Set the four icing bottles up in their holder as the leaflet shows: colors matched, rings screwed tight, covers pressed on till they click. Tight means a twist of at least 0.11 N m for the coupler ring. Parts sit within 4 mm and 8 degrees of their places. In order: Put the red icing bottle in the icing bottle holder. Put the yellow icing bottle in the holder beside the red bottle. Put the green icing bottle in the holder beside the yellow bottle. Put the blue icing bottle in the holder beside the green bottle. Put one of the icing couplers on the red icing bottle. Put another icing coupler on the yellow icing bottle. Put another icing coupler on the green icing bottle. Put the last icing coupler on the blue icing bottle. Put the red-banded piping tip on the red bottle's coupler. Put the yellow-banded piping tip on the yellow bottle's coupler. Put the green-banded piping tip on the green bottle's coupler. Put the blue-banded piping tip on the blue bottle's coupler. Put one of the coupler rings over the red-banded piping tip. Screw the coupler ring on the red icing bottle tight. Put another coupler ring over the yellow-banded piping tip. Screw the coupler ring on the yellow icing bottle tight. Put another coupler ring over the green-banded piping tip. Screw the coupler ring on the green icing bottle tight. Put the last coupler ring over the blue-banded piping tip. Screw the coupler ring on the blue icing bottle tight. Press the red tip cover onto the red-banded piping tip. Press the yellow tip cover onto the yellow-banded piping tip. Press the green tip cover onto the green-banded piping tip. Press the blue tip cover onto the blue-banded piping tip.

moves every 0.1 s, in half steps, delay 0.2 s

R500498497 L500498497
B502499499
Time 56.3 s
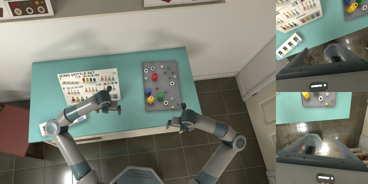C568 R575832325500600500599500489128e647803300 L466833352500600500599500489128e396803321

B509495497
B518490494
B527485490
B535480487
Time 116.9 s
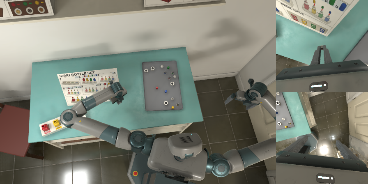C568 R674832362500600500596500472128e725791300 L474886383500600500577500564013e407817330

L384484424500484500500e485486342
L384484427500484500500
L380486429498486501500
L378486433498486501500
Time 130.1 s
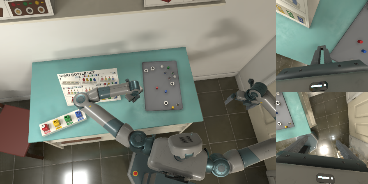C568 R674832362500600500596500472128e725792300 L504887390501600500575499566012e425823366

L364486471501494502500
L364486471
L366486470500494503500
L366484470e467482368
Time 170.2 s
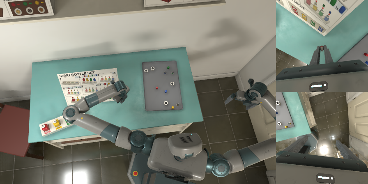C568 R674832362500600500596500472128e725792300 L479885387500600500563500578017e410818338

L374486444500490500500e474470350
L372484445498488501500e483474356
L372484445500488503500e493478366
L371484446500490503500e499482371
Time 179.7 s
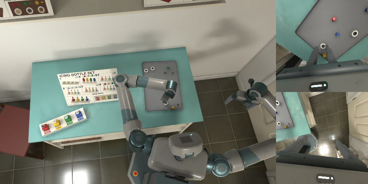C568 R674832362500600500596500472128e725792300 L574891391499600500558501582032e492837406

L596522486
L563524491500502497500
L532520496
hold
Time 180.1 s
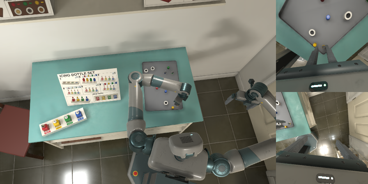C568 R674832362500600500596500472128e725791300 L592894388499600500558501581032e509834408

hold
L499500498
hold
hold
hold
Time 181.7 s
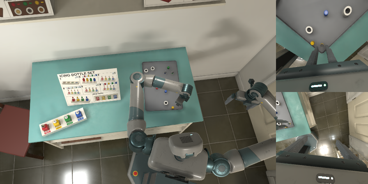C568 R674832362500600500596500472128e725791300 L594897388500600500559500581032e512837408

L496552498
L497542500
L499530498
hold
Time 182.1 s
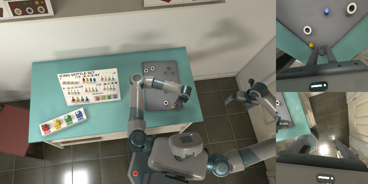C568 R674832362500600500596500472128e725791300 L594904388500600500559500581032e511840407

hold
hold
L496500498500500500468
hold
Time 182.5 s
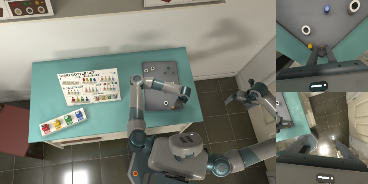C568 R674832362500600500596500472128e725791300 L594907388500600500559500581032e511843407

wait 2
L499496498
L497482500
L493462500
L468444501
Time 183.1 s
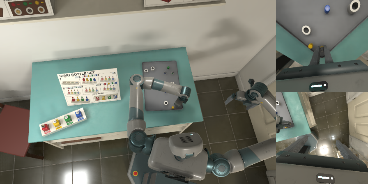C568 R674832362500600500596500472128e725791300 L594907388500600500559500581017e511843407

L438436504
L402442505
L376456507
L363470507
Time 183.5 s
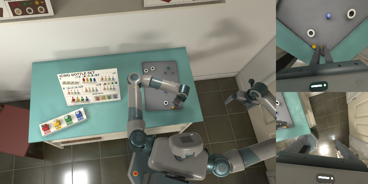C568 R674832362500600500596500472128e725791300 L586897389500600500559499581017e503837408

L358478506
L355482503
L354484501
L353486499e353476439
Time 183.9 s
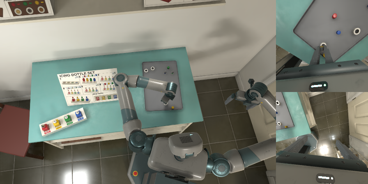C568 R674832362500600500596500472128e725791300 L565893390501600500559499581017e485834405

L354486498
L356484497
L356482494
L355482493
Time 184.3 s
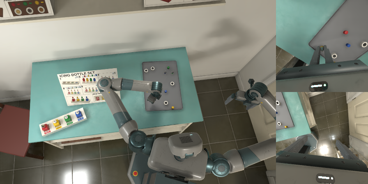C568 R674832362500600500596500472128e725792300 L541891390501600500559499581017e459831395

L356484490
L356484490
L356484487
L358482486
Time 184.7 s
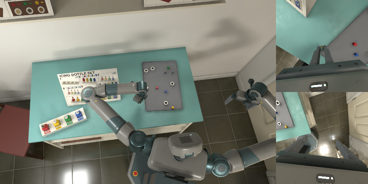C568 R674832362500600500596500472128e725792300 L516888390501600500559500581017e435827377

L356482484
L357482481
L357484479
L358484476
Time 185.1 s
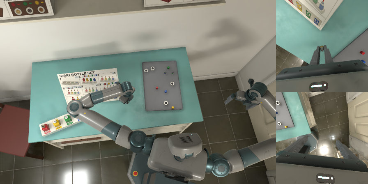C568 R674832362500600500596500472128e725792300 L492885387501600500559500581017e417822354

L359482475
L359482475e470474365
L358482473e480484375
L360484472
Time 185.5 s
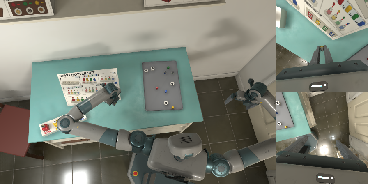C568 R674832362500600500596500472128e725792300 L468883384501600500559500581017e407816328

L362484468
L362484465
L361482464
L361482464e505488419
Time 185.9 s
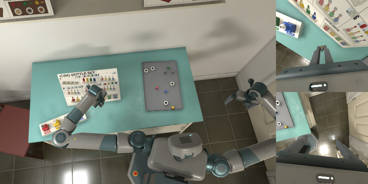C568 R674832362500600500596500472128e725792300 L444880379501600500559500581017e404813306

L361482461e506494428
L362484458e508496440
L363484457e508496447
L362484455e507498455
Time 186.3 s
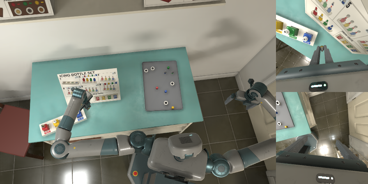C568 R674832362500600500596500472128e725792300 L420878373501600500559499581017e405810291

L364482454e507496465
L365482453e506496471
L366484450e504496482
L366482450e503496488
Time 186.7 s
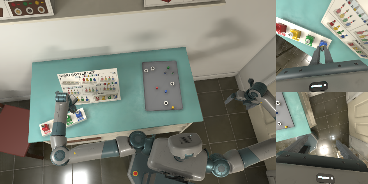C568 R674832362500600500596500472128e725791300 L396875366501600500559499581017e406810282

L368484449e500498500
L377488452e499496506
L392494455e499498508
L421504467e497502512
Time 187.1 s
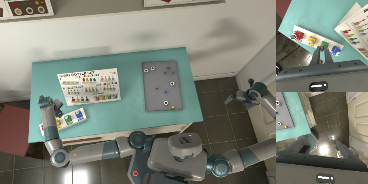C568 R674832362500600500596500472128e725792300 L374873358501600500559499581017e406810280

L449512478
L474512489
hold
hold
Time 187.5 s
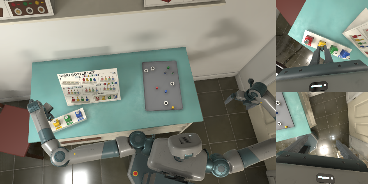C568 R674832362500600500596500472128e725792300 L360874352501600500559500581017e406810281

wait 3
L503496498
L504496499
hold
hold
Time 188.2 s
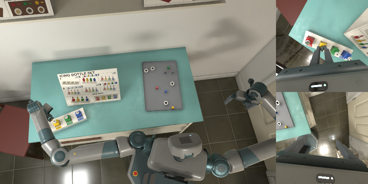C568 R674832362500600500596500472128e725792300 L360875352500600500559500581017e406810281

L503498498
hold
hold
L510508493
L518518487
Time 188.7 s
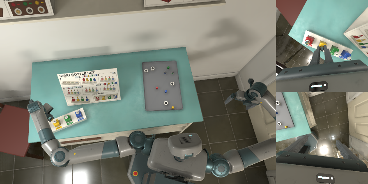C568 R674832362500600500596500472128e725792300 L360875352500600500559500581017e406810281

L521526485
L516526485
L510522490
L506520495
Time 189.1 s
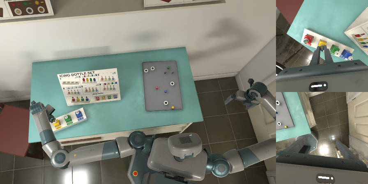C568 R674832362500600500596500472128e725792300 L362878351500600500559500581017e407811279

L503518498
L502518499
L500512497
hold
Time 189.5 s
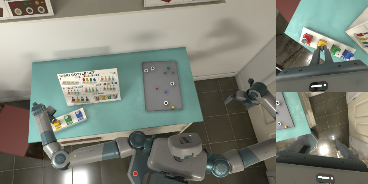C568 R674832362500600500596500472128e725792300 L363882350500600500559500581017e407812277

hold
L500498497500500500512
hold
hold
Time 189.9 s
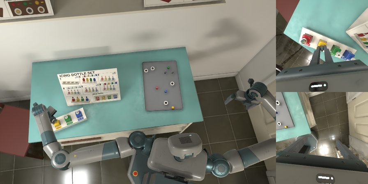C568 R674832362500600500596500472128e725792300 L363883350500600500559500581017e407812277

L502498499
L502494499
L502480499
L502462499e502494499
L506438498e502486499
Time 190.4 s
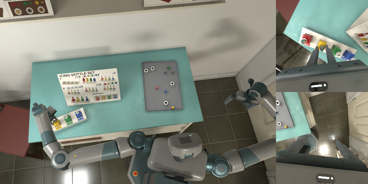C568 R674832362500600500596500472128e725792300 L363882350500600500559500581029e407812277

L516424501e502484499
L546428511
L579446526
L617472540500504500500
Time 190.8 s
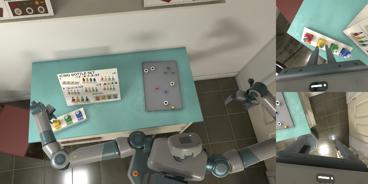C568 R674832362500600500596500472128e725792300 L364873351500600500559500581029e407810277

L641494550500506500500e500500500
L655508555e497504512
L659514557500506497500e493506528
L660516558500508497500e490508540
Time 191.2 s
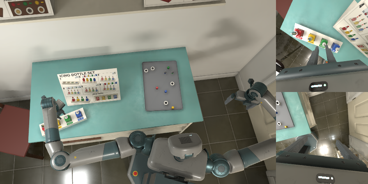C568 R674832362500600500596500472128e725792300 L387869359499600500561501579029e407808276

L661516560500508497500e488508554
L660516561500508497500e486510572
L660516561500508497500e487508587
L659516564500508497500e489512606
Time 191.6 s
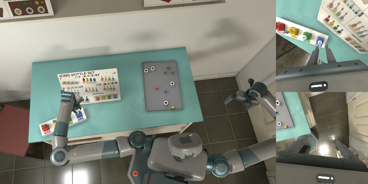C568 R674832362500600500596500472128e725791300 L410871368499600500564501577029e406808282

L659518564500508497500e492518620
L659518567500508497500
L659518567500508497500
L657516568500508497500
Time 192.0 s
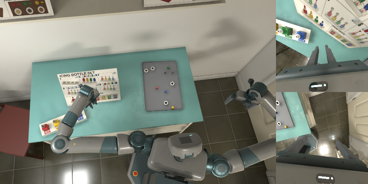C568 R674832362500600500596500472128e725792300 L437875379499600500567501574029e404810298

L656516566500508497500
L654516567502508499500
L653516569502508499500
L654516570502508499500
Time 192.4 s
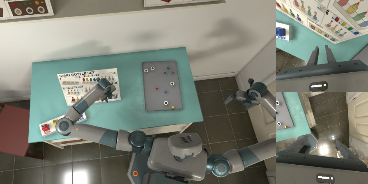C568 R674832362500600500596500472128e725792300 L463878391499600499570501571029e406814324

L654516573e582538668
L652516574502506499500e593532660
L652516574502508499500
L649516574502508499500
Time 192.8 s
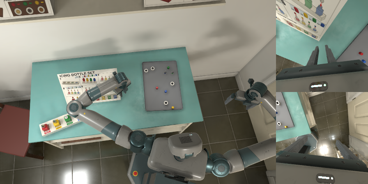C568 R674832362500600500596500472128e725791300 L489881403499600499573501568029e417822353

L649516574502508499500
L648516575502508499500
L649516577502508499500
L648516579502508499500
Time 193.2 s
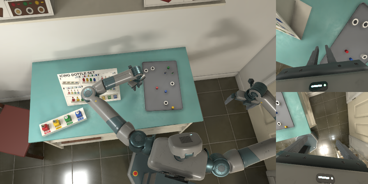C568 R674832362500600500596500472128e725792300 L514884416500600499576501565029e435826378

L647516581502508499500
L645516582502508499500
L643516583
L643516583503506500500
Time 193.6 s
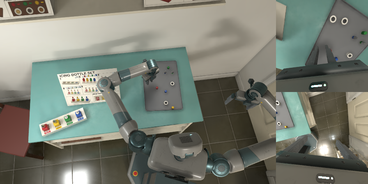C568 R674832362500600500596500472128e725791300 L540887430500600499579501561029e459830396

L643516586504508499500
L640516585504508499500
L635516584503506498500
L619518576
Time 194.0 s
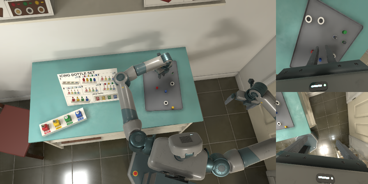C568 R674832362500600500596500472128e725791300 L565890444499600499581501558029e486832406

L598520565
L566522546504502499500
L540524530
hold
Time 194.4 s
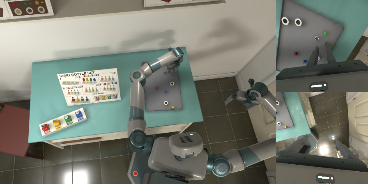C568 R674832362500600500596500472128e725791300 L585893456500600498582501557029e512831409

L503510508
hold
L497500500
hold
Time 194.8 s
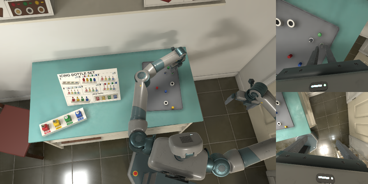C568 R674832362500600500596500472128e725791300 L589896459500600500583500556029e520832408

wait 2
L496498498
L493498498
L493498498
hold
L496498498
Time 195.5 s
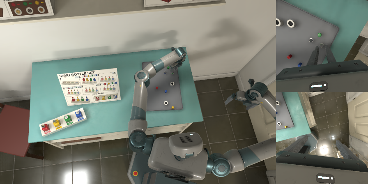C568 R674832362500600500596500472128e725791300 L589897459500600500583500556029e520832408

hold
hold
L498512497
L498528497
L498546497
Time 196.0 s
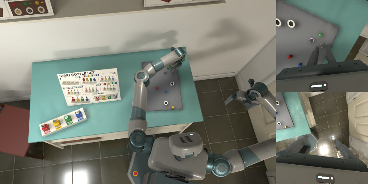C568 R674832362500600500596500472128e725791300 L588897459500600500583500556029e519832408

L499550498
L499542498
L499528498
hold
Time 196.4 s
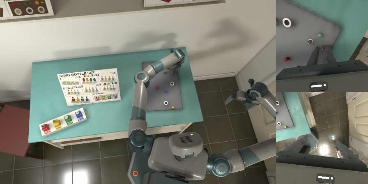C568 R674832362500600500596500472128e725792300 L588905459500600500583500556029e520836408

L498506497
hold
L498500497500500500471
L497498500
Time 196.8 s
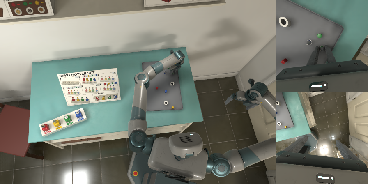C568 R674832362500600500596500472128e725791300 L588907459500600500583500556029e520837408

hold
hold
L498494497
L498480497
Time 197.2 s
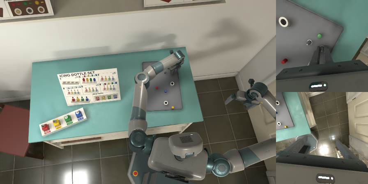C568 R674832362500600500596500472128e725791300 L588907459500600500583500556017e520837408

L494464495
L477446482
L455438463
L427442442
